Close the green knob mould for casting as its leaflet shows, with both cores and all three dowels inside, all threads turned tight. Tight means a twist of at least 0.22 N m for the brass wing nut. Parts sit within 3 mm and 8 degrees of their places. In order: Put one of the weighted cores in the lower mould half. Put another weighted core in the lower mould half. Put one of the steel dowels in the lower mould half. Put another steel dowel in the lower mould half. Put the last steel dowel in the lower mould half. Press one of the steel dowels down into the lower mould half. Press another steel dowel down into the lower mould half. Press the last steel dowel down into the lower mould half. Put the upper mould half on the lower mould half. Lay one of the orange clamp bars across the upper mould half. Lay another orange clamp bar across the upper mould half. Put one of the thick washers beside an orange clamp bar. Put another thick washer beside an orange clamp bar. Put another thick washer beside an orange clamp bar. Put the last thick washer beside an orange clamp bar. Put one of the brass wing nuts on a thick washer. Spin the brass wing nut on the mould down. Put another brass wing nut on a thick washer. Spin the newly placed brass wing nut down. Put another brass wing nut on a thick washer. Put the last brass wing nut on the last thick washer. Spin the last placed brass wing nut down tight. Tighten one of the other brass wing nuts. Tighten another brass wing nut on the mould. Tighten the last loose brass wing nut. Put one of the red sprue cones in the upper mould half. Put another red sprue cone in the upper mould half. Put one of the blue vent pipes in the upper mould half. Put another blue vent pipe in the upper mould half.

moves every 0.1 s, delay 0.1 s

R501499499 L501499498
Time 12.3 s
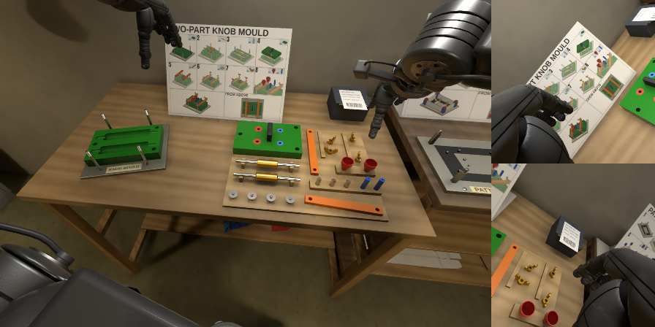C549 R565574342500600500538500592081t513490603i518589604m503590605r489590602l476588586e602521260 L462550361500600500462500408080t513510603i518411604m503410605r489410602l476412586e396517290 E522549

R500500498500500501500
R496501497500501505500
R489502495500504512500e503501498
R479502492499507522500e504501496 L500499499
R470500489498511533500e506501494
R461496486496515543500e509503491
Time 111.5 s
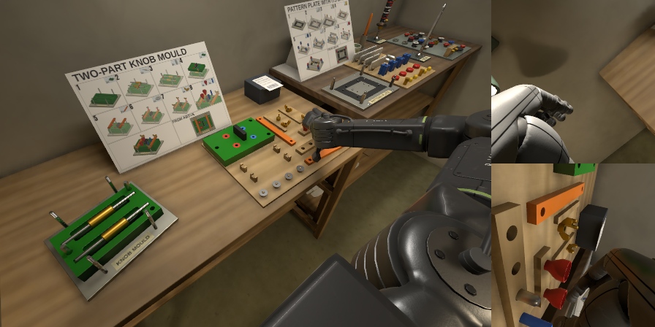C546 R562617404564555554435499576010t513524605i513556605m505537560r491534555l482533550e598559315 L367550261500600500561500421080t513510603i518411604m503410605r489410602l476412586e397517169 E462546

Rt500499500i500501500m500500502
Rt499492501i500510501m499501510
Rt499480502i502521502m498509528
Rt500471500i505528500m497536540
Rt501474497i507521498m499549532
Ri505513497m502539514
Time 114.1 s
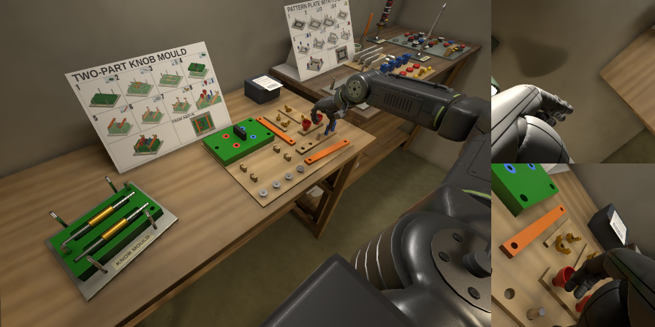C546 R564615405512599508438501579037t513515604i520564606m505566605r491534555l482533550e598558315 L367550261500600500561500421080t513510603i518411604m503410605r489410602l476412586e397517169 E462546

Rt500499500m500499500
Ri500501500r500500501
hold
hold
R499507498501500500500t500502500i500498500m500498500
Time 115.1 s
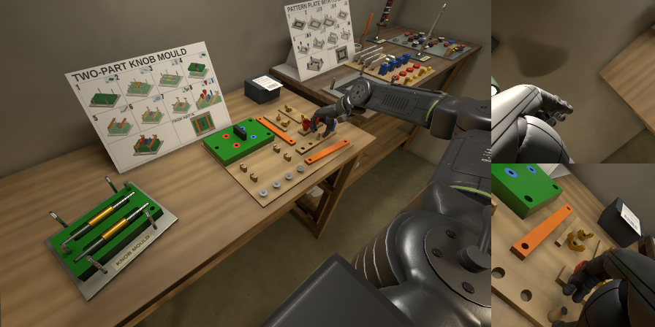C546 R564623404500600500439500579027t513520604i520559605m505560605r491534556l483533550e595558318 L367550261500600500561500421080t513510603i518411604m503410605r489410602l476412586e397517169 E462546

R500505499t500503500i500496500m500496500
Rt500503500i500496500m500496500
Rt500504500i500496500m500496500
Ri500496500m500496500
Rt500504500i500496500m500496500
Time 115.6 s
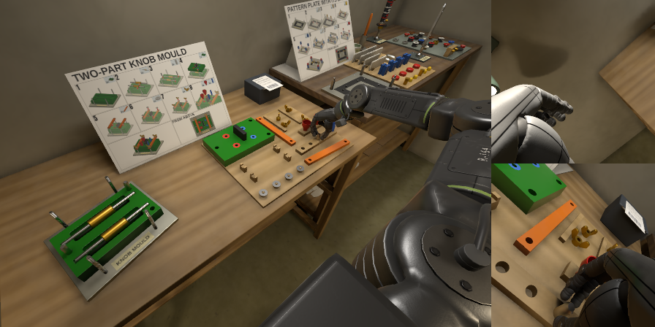C546 R564626404501600501439500579015t513525604i520552605m505553605r491534556l483533550e595558318 L367550261500600500561500421080t513510603i518411604m503410605r489410602l476412586e397517169 E462546

Rt499504500i500495500m500496500
Rt499504500i500495500m500496500
Rt500504500i500495500m500495500
Rt500501500i500497500m500499500
Rt501505498i499498499m500499499r500500499
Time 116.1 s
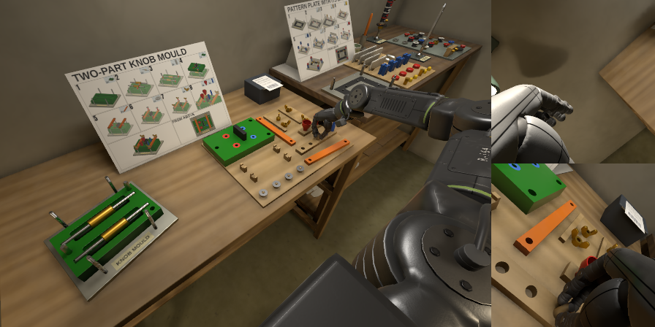C546 R564626404501600501439500579006t512528605i520546606m505548606r491534556l483533550e595558318 L367550261500600500561500421080t513510603i518411604m503410605r489410602l476412586e397517169 E462546

Rt501510497i499497498m500497498r500500497l500500498
Rt502513495i499496497m500495497
R499490499t501508497i499497498m500496498l500500498
R499475498t501507498r500500498l501500498
R488463491500499500500i499496499r500500498
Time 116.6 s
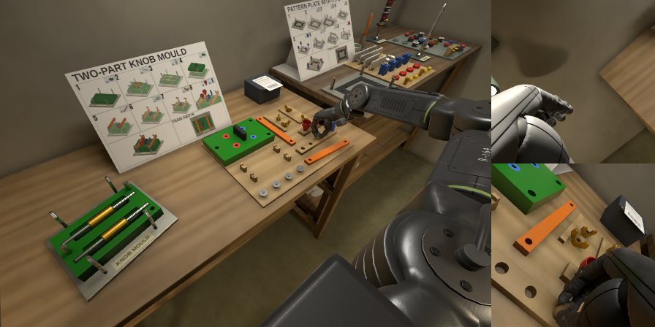C546 R564625404501600501439500579005t513530604i520547605m506548605r492534553l482533548e595558318 L367550261500600500561500421080t513510603i518411604m503410605r489410602l476412586e397517169 E462546

R469459480500497500500r500500498l500500498
R449467468500496500500t501508498m499496498r500500498l500500498
R436478460500496500500t501509497i499495498m499495498r500500498
R430489456500496500500t501510496r500500498l500500498
R427495454500496501500r500501498l500501498
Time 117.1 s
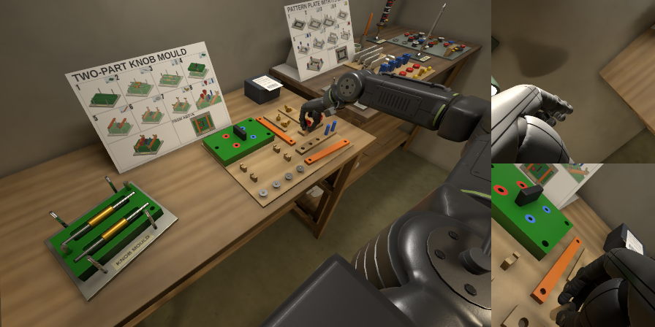C546 R550612396501600501436500577005t513530604i520546605m505548605r492534550l482533545e599558314 L367550261500600500561500421080t513510603i518411604m503410605r489410602l476412586e397517169 E462546

R426497454500496501500t501510497m500494498
R426497453499496501500i498495498m500494497r500501499
R426497454499496501500
R426497454499495501500e475495526
R427498454500495501500e468492530 Le500497500
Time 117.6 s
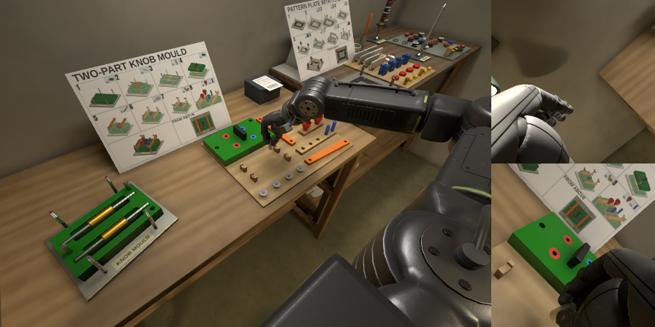C546 R516611376501600501432500573004t513530604i520546605m505548605r492535548l482534543e596557318 L367550261500600500561500421080t513510603i518411604m503410605r489410602l476412586e397517169 E462546

R427497454500496501500r500501499l500501499e461490533 Le498501500
R428497454500496500500e453490535
R428496454500496500500
R427497454500496501500
R427497454500496501500
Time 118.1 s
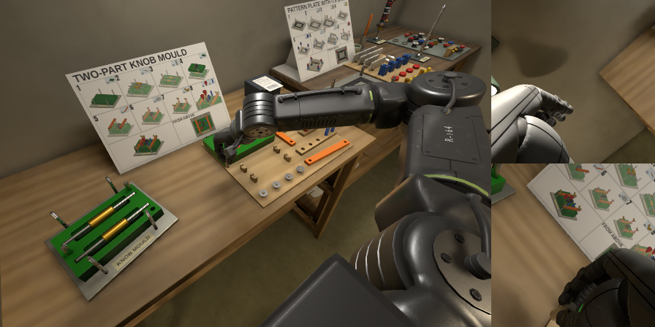C546 R486610358501600501427500569004t513530604i519546605m505548605r492536547l482535543e579554331 L367551261500600500561500421080t513510603i518411604m503410605r489410602l476412586e397518169 E462546

R428497454499496501500e427495526
R428497455500496501500e422494520
R431499457500496501500e422495513
R437503459500496501500
R449509467500496501500
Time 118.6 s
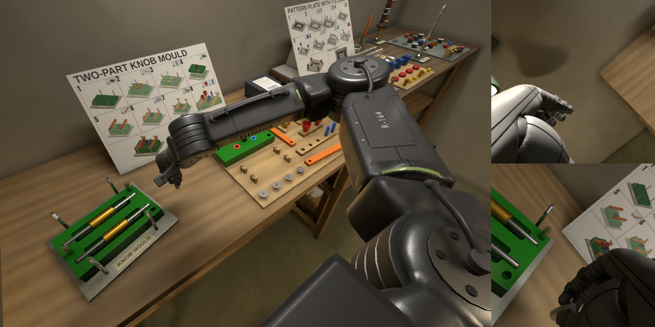C546 R455610339501600501424500564004t513530604i519546605m505548605r492536547l482535543e549552342 L368551261500600500561500421080t513510603i518411604m503410605r489410602l476412586e397518169 E462546

R464517476500496501500
R480518486500496501500t500510497i499495499r499501500
R492513494
R498505498
hold
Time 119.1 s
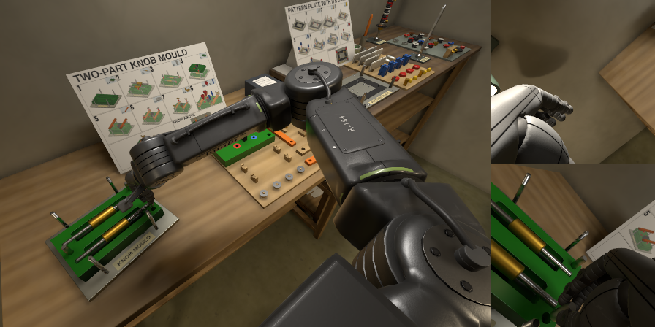C546 R443616331500600501420499561004t512530604i520546605m505548605r491536547l482535542e532555342 L368551261500600500561500421080t513510603i518411604m503410605r489410602l476412586e397518169 E462546

hold
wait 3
R503500501
hold
hold
R501499500
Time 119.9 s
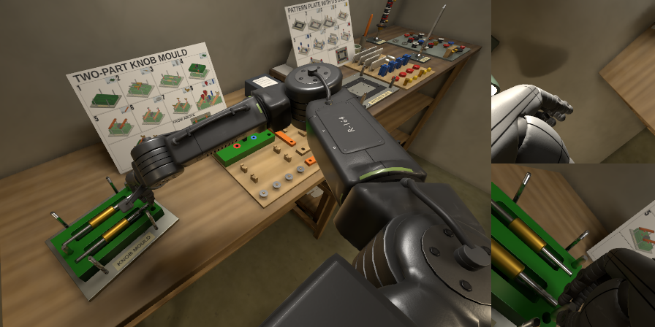C546 R443616332500600501420499560004t512530604i520546605m505548605r491536547l482535542e532556342 L368551261500600500561500421080t513510603i518411604m503410605r489410602l476412586e397518169 E462546

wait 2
R501500499500500502500
R501501499500500504500
R501505499500500504500
R501510499500500503500
R501512499
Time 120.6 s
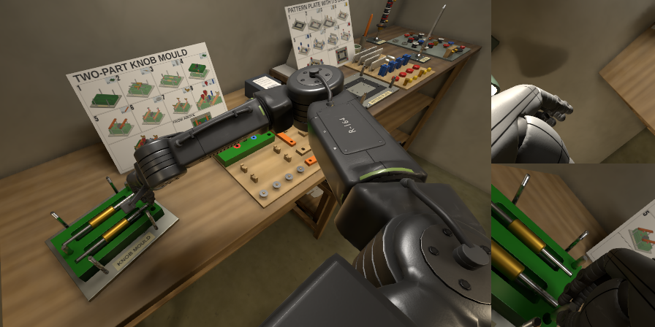C546 R443617331497600501420497560004t512530604i520546605m505548605r491536547l482535542e533557343 L368551261500600500561500421080t513510603i518411604m503410605r489410602l476412586e397518169 E462546

R501512500
R501509500
R501507500e498500500
Re498498500
hold
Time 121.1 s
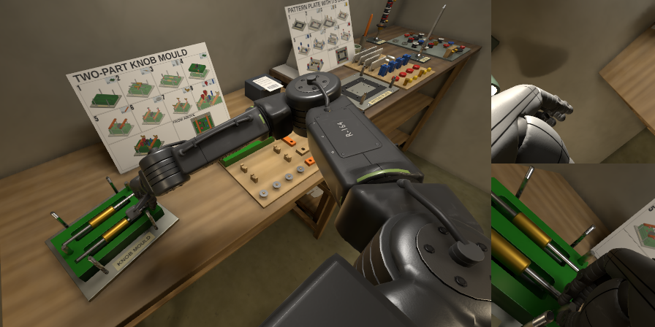C546 R443621331496600501421496561004t512530604i520546605m505548605r491536547l482535542e533559342 L368551261500600500561500421080t513510603i518411604m503410605r489410602l476412586e397518169 E462546

hold
hold
R501497500500493500500
R501496500500487500500
R501496500500481500500
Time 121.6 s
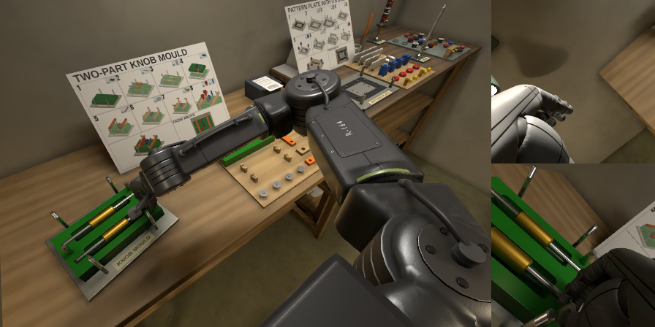C546 R442621331496600501418496558004t512530604i520546605m505548605r491536547l482535542e533559342 L368551261500600500561500421080t513510603i518411604m503410605r489410602l476412586e397518169 E462546

R502498500500480501500
R502499499500479501500
R502500499500479500500
R501499500500479500500
R501499500500480500500
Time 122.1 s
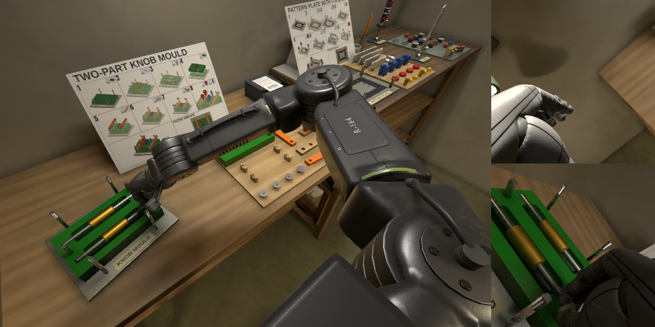C546 R443621331496600500405496531004t512530604i520546605m505548605r491536547l482535542e537557343 L368551261500600500561500421080t513510603i518411604m503410605r489410602l476412586e397518169 E462546

R501500500500486501500e501492500
R501502500
hold
hold
hold
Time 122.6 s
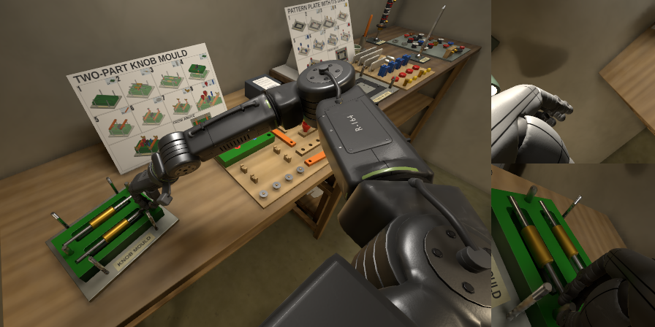C546 R443622331495600499401495516004t512530604i520546605m505548605r491536547l482535542e537555343 L368552261500600500561500421080t513510603i518411604m503410605r489410602l476412586e397518169 E462546

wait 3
R501499499
hold
hold
R501498499500507500500
R501497499500515500500
R501497499500522500500
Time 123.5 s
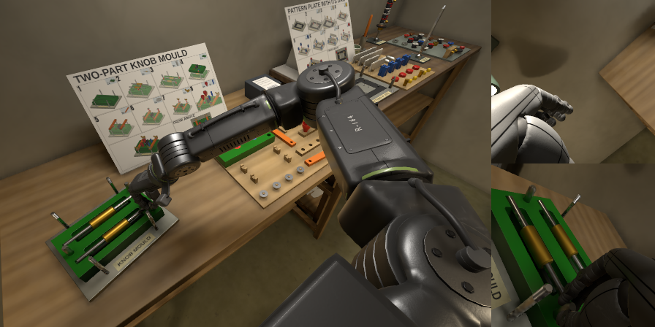C546 R443622331495600499402496520004t512530604i520546605m505548605r491536547l482535542e537555343 L368552261500600500561500421080t513510603i518411604m503410605r489410602l476412586e397518169 E462546

R500497499500524500500
R500498499500524500500
R500499500501524500500
R501499500501524500500e486504499
R501499500501524500500
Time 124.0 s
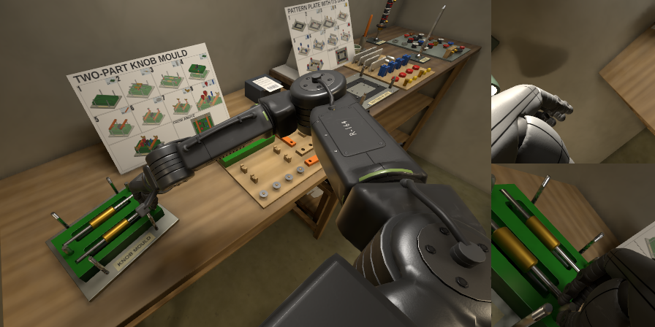C546 R442621331496600501415496552004t512530604i520546605m505548605r491536547l482535542e535559343 L368552261500600500561500421080t513510603i518411604m503410605r489410602l476412586e397518169 E462546

R500499499500524500500
R500499499500524500500
R500500499500524500500e478497497
R501500499500524500500e475490496
R501499500500523500500e473485495
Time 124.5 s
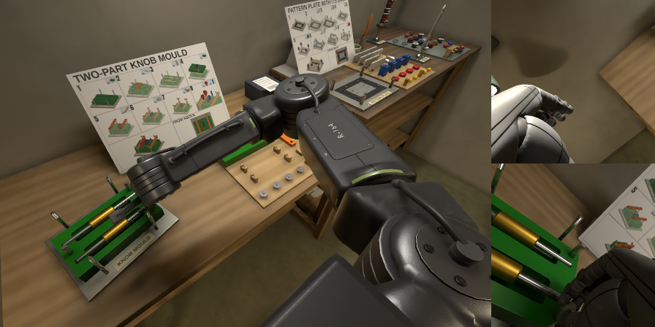C546 R442621331496600502438496578004t512530604i520546605m505548605r491536547l482535542e528560342 L368551261500600500561500421080t513510603i518411604m503410605r489410602l476412586e397518169 E462546

R501499500500522500500e475485494
R501500500501516500500
R501502500e486490496
hold
hold
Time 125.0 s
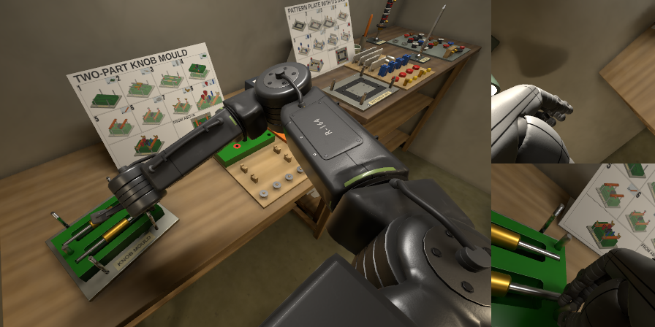C546 R442621331497600504458495591004t511530604i519545605m505548605r491536547l482535542e519555340 L368551261500600500561500421080t513510603i518411604m503410605r489410602l476412586e397518169 E462546

hold
hold
R501500499t501505498i500498499m500497499
R501498499499499500500t500501500i500501500m500500501e498494499
Rt500499500m500501500e496490498
R501498499t500498500i500502500m500501499
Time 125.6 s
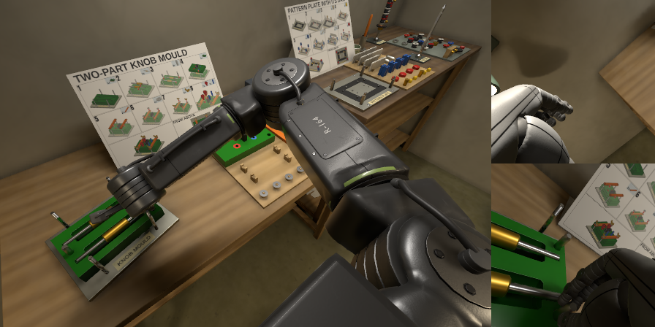C546 R442621331497600503458496591006t510529604i520546605m505549606r491536547l482535542e518553340 L368551261500600500561500421080t513510603i518411604m503410605r489410602l476412586e397518169 E462546

R501496499500500500500t500498500i500502500m500502499
R501491499t500497500i500503500m500503500
R501477499t501495500i500508500m500506500r500498502l500499503
R501464500501498500500t502496500r500499502
R502462500502487501500m500502500r500498505l501499505
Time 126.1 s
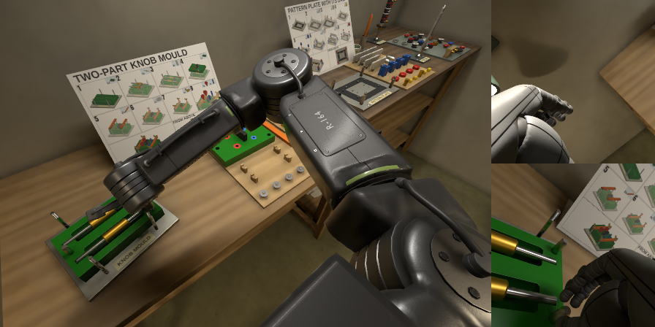C546 R442617331497600503458496591016t511525604i520552605m505555605r491535548l482534544e518549339 L368551261500600500561500421080t513510603i518411604m503410605r489410602l476412586e397518169 E462546

R502469499504475502500r500500504l501499503
R505481498505467503500r500500502l500500501
R507490497505463504500r500500502l500500501
R508500497505463505500e539502505
R507508498504462506500
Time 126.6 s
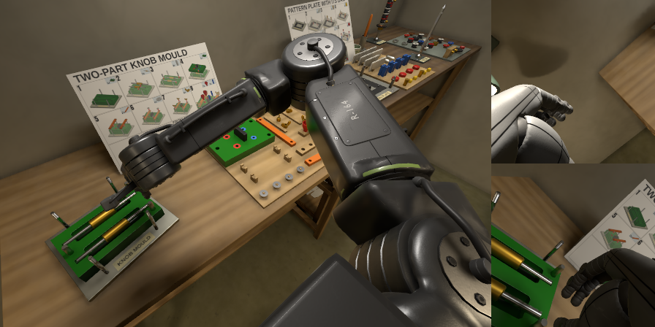C546 R443607330492599507428489568020t512523604i520555605m505556605r491534553l482533548e529544341 L368551261500600500561500421080t513510603i518411604m503410605r489410602l476412586e397518169 E462546

R507513498504462506500r500500502l500500501
R506514499503462506500l500500501
R505514499502462506500e522501500
R504513500501463507500l501500501e510489498
R503512500500465507500e499479497
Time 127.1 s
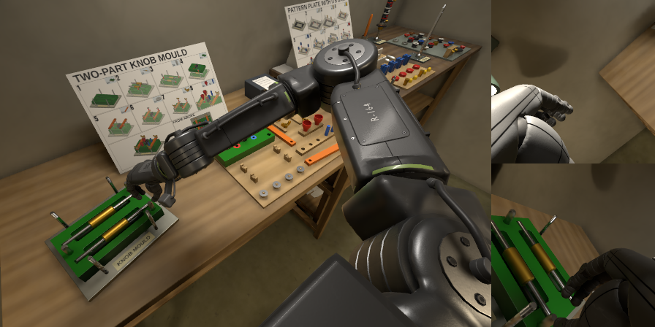C546 R444612330480598504404480519020t512523604i520555605m505556605r491534555l482533549e543547342 L368551261500600500561500421080t513510603i518411604m503410605r489410602l476412586e397518169 E462546

R502511501500470506500
R501507501500480504500
R501503501
hold
hold
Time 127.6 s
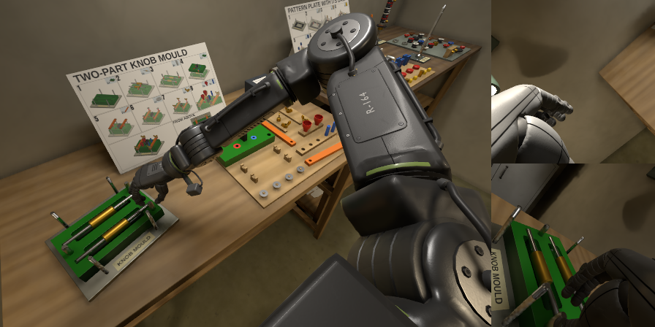C546 R445615330474596497404474487020t512523604i520555605m505556605r491534555l482533550e540538341 L368551261500600500561500421080t513510603i518411604m503410605r489410602l476412586e397518169 E462546

hold
hold
Rt504501500i501504501m500501500
Rt524512498i501516501m500511503r500498505l500500501
Rt539528487i502540494m500532503r499507529l499500514
Rt538542474i502556479m499556492r495543545l494517533
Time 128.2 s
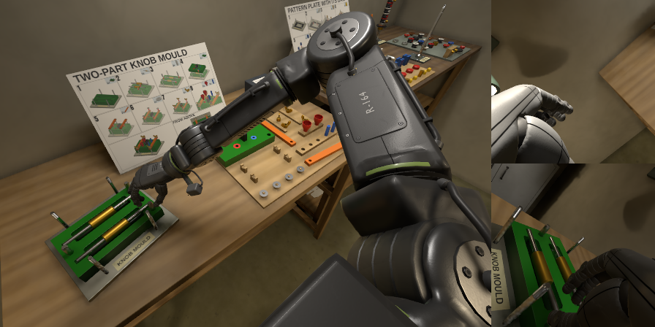C546 R445615330474596497404474487022t520525605i521561606m505559606r491534556l482533550e540538341 L368551261500600500561500421080t513510603i518411604m503410605r489410602l476412586e397518169 E462546

Rt517548464i501544478m498555482r494580525l486552531
Rt503549463i500521485r495574500l484565509
Rt489529477i500506494l488548491
Rt495508493i500495504m500502498r500512492l496517491
Rt498497504i498465516m500478513r501495504l499503497
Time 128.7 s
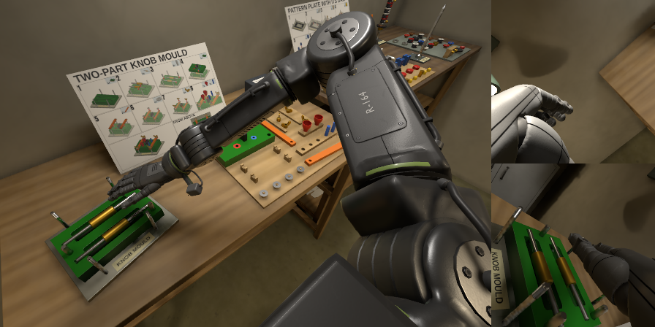C546 R445615330474596497404474487023t551585563i522617585m503623591r485615588l466597578e540538341 L368551261500600500561500421080t513510603i518411604m503410605r489410602l476412586e397518169 E462546

Rt497486514i496429502m500433510r503459514l502482510
Rt488478519i495428467m501415476r505423493l511448504
Rt481476516i497457453m501438452r505428460l515437477
Rt484484509r500461449l511457459
Rt490491504l506486468
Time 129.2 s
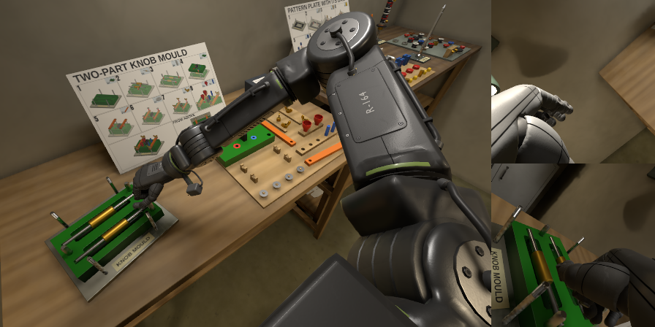C546 R445615330474596497404474487000t536562583i517535560m504533567r490533571l477535570e540538341 L368551261500600500561500421080t513510603i518411604m503410605r489410602l476412586e397518169 E462546

Rt496496501m500500494r501500491l503500488
Rm500501495r501501497l501500496
R500505500t499499500l500500498
R499514499t499499500l500501498
R499522499r500500499
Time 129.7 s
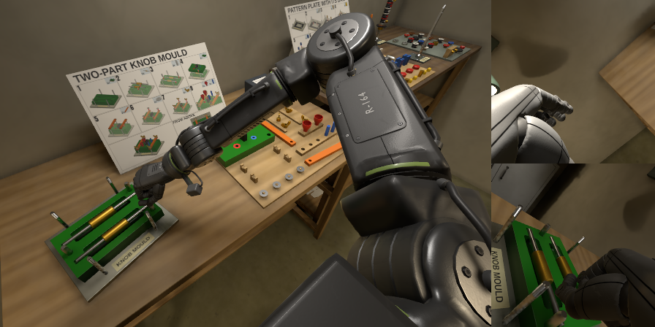C546 R444616330474596497404474487000t530556586i517535554m504534554r492532550l481531547e539538341 L368551261500600500561500421080t513510603i518411604m503410605r489410602l476412586e397518169 E462546

R499525500500501501500
R500523500
R501518499
R502512499
R503508499
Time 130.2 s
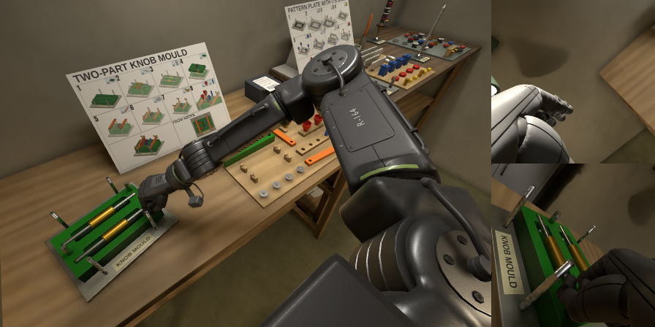C546 R444625330473596497404473488000t529555586i517535554m504534554r492532549l481532546e540549342 L368551261500600500561500421080t513510603i518411604m503410605r489410602l476412586e397518169 E462546

R504508499
R503510500
R502513501
R502514502
R502515501
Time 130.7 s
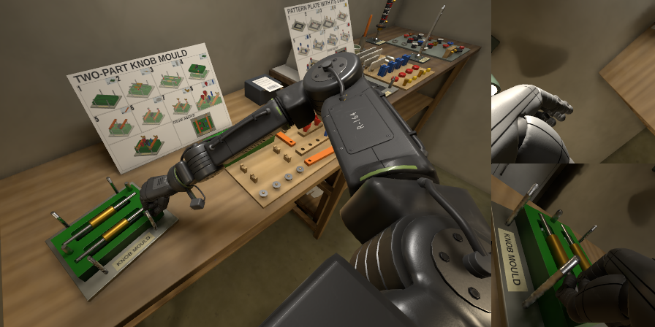C546 R444627330472596497405472488000t529555586i517535554m504534554r492532549l481532546e541552343 L367551261500600500561500421080t513510603i518411604m503410605r489410602l476412586e397518170 E462546

R502516501
R502515501
hold
hold
Rm500498500
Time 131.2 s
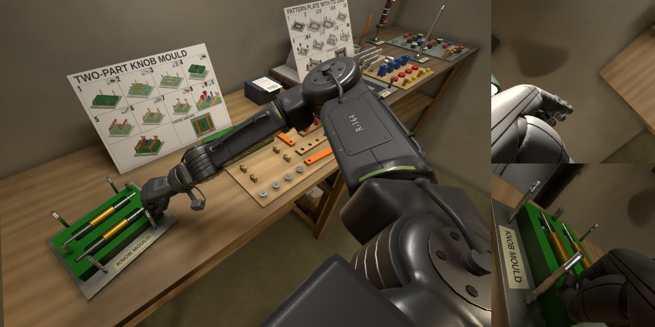C546 R443628331471596498405471487000t529555586i517535554m504535553r492532549l481532546e540554344 L367551261500600500561500421080t513510603i518411604m503410605r489410602l476412586e397518170 E462546

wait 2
R503508500
R503501499m501498500
R503495499
R502487499
R502471498499502499500
R499457499500506500500m499501500
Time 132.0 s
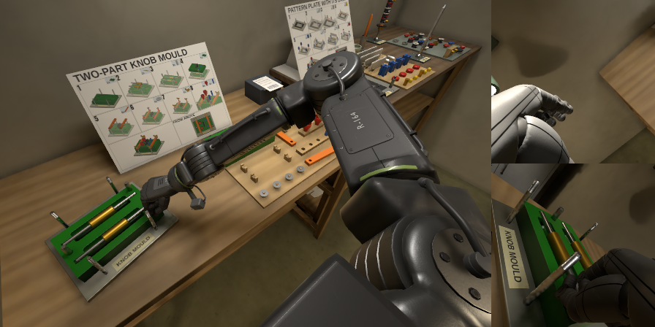C546 R445626330473596497404473488000t529555586i517535554m505532554r492532549l481532546e541551342 L368551261500600500561499421080t513510603i518411604m503410605r489410602l476412586e397518169 E462546

R486455506500518500500e504491499
R473464516500530500500
R461479525500539500500m500501500
R457492529500542500500
R458502526501544501500e449527498
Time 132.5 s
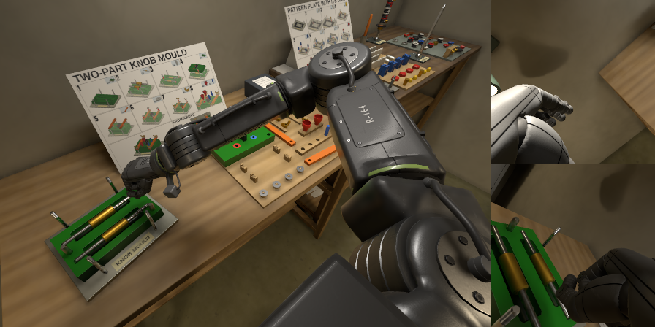C546 R437611334474597504405474515000t529555586i517535554m504533554r492532549l481532546e540549343 L368551261500600500561500421080t513510603i518411604m503410605r489410602l476412586e397518169 E462546

R464508521501544501500e444523493 Le499500501
R472511515501544501500e443520489
R481513510501541501500
R490511505501530501500
hold
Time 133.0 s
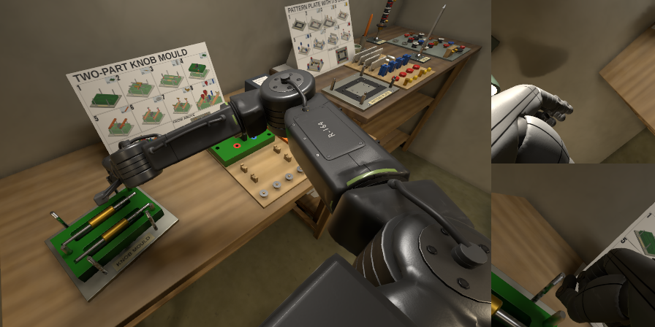C546 R423614344482597518431474568000t529555586i517535554m505534554r492532549l481532546e519558340 L368551261500600500561500421080t513510603i518411604m503410605r489410602l476412586e397518169 E462546

hold
R501500499501501500500
hold
hold
R501508501
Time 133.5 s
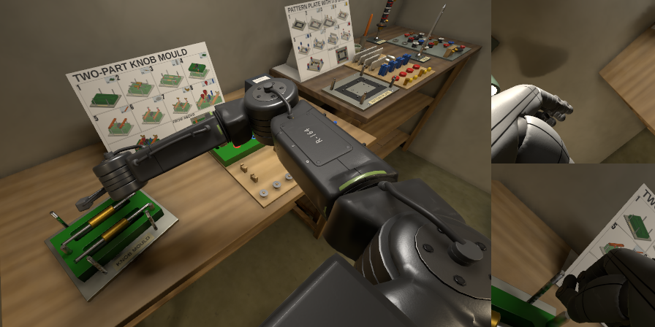C546 R422616344484596521441473576000t529555586i517535554m505534554r492532549l481532546e514561338 L368551261500600500561500421080t513510603i518411604m503410605r489410602l476412586e397518169 E462546

R502517501
R502522501
R502522500
R502518500
R502514500
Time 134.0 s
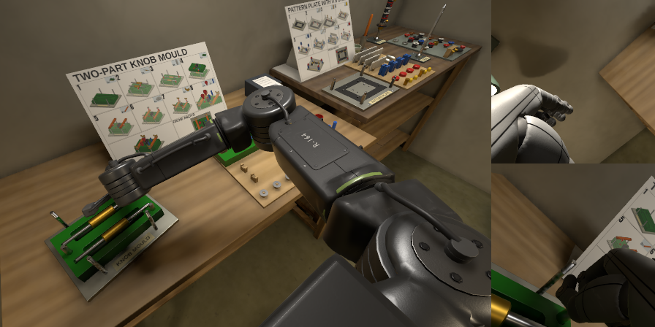C546 R422622344484596521441473576000t529555586i517535554m505534554r492532549l481532546e514564338 L368551261500600500561500421080t513510603i518411604m503410605r489410602l476412586e397518169 E462546

R501510499e496503498
R501508499
R501509499
R502511500
R503514501
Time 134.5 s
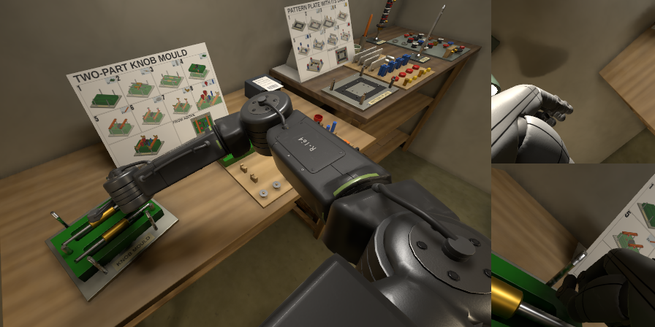C546 R422626345484596522441472576000t529555586i517535554m505534554r492532549l481532546e513566338 L368551261500600500561500421080t513510603i518411604m503410605r489410602l476412586e397518170 E462546

R503515501
R503517501
R503517500m500498499
R502516500
hold
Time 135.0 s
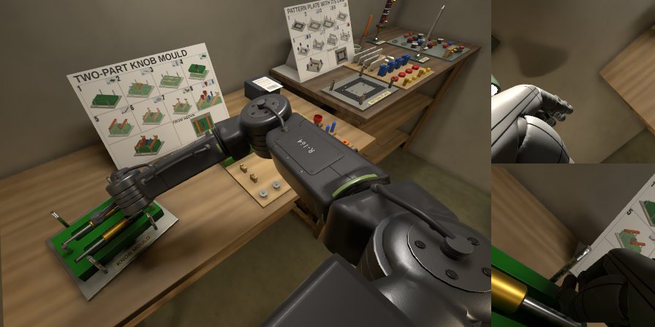C546 R422627345483596523441472576000t529555586i517535554m505535554r492532549l481532546e512568338 L367551261500600500561500421080t513510603i518411604m503410605r489410602l476412586e397518170 E462546

R503515500
hold
Rm500498499
hold
R502511500
R501505499
R501499499m500497498
R501493499
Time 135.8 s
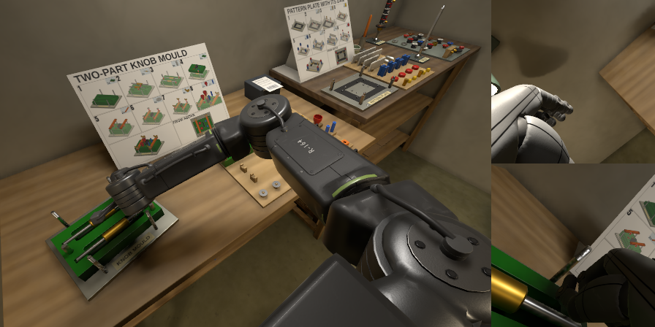C546 R422627345484596523441472576000t529555586i517535554m505534554r492532549l481532546e512568338 L367551261500600500561500421080t513510603i518411604m503410605r489410602l476412586e397518170 E462546

R500483493499498500500
R496471483500495500500m500500499e497483501
R490467466500492500500m500502501e489480498
R482471449500489500500e479484493
R477479436500488500500e469490487
